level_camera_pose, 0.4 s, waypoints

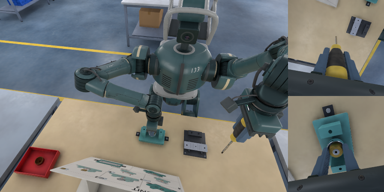R 38 730 430, 0 100 -1, 18 1 98, 29. L 265 410 235, 0 100 1, 13 0 99, 29. Base. Camera 790, 0 74 67, 100 1 0
R510683357500600499518501598029 L566602309500600501513500599029 B500500500

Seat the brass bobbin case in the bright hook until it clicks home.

R510685357500600500518500598000 L566603308500600501513499599000
